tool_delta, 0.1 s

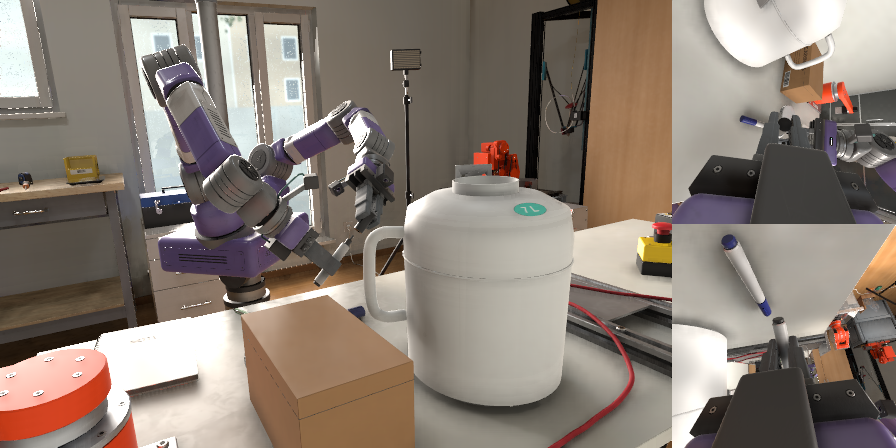R -27 246 753, 62 72 30, -44 0 90, 16. L 49 171 789, -14 50 -86, -63 -71 -31, 17. Camera 1134, -1 22 97, 100 5 0

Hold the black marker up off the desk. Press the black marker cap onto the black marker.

R499499500500497500492 L495500505500500500490
